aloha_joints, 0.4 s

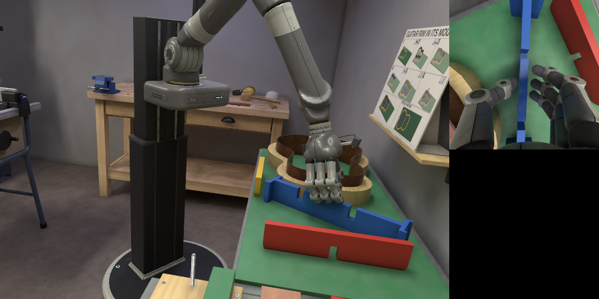R joints 2 45 10 104 -51 15 127, 702 56 945, 38 -1 -92, 13 -99 7, 25, tips 0 -25 175, 30 24 178, 0 23 178, -30 24 178. Torso joints 883. Base. Camera 1114 -776 1346, -68 66 -32, 68 73 7
[0.031, 0.791, 0.177, 1.811, -0.888, 0.258, 2.209, 0.17, 0.000, -0.025, 0.175, 0.030, 0.024, 0.178, 0.000, 0.023, 0.178, -0.030, 0.024, 0.178, 0.883, 0.000, 0.000, 0.000]

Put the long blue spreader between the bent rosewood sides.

[-0.017, 0.831, 0.115, 1.802, -0.887, 0.199, 2.258, 0.18, 0.000, -0.026, 0.176, 0.030, 0.024, 0.179, 0.000, 0.024, 0.179, -0.030, 0.024, 0.179, 0.883, 0.000, 0.000, 0.000]
